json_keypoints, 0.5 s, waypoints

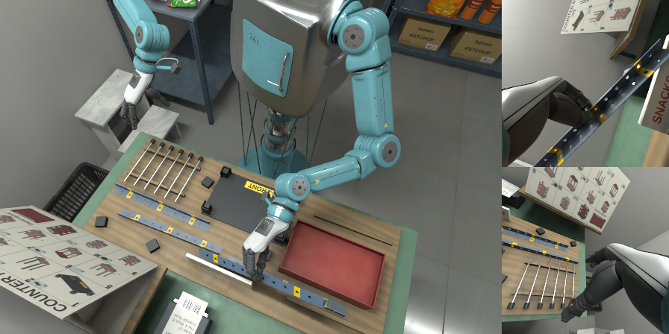R 484 -124 1097, -6 8 -99, 99 -10 -7, 96, tips 15 -12 123, 21 106 124, 4 106 125. L 583 407 1035, 50 47 -73, -85 12 -51, 0, tips 16 -41 124, 23 -53 125, 4 -51 125. Base. Camera 695 504 1785, -36 -36 -86, -70 72 -1
{"right": {"points": [491.8, -132.7, 1216.3, 426.5, -117.5, 1101.1, 541.6, -129.6, 1092.7], "thumb": [15.0, -12.0, 123.1], "index": [21.2, 105.6, 124.3], "middle": [4.0, 106.3, 125.3]}, "left": {"points": [522.9, 351.0, 1122.9, 574.2, 408.4, 1030.3, 591.3, 406.0, 1040.4], "thumb": [16.0, -41.1, 124.4], "index": [23.0, -53.4, 125.5], "middle": [4.2, -51.1, 125.0]}, "base": [0.0, 0.0, 0.000]}

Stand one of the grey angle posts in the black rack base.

{"right": {"points": [491.5, -132.9, 1216.4, 426.3, -117.6, 1101.2, 541.3, -129.7, 1092.8]}, "left": {"points": [486.5, 274.5, 1124.5, 515.1, 380.6, 1075.4, 533.1, 377.7, 1083.7], "thumb": [19.4, -64.3, 114.2], "index": [20.7, -41.7, 120.5], "middle": [4.9, -40.7, 119.4]}}
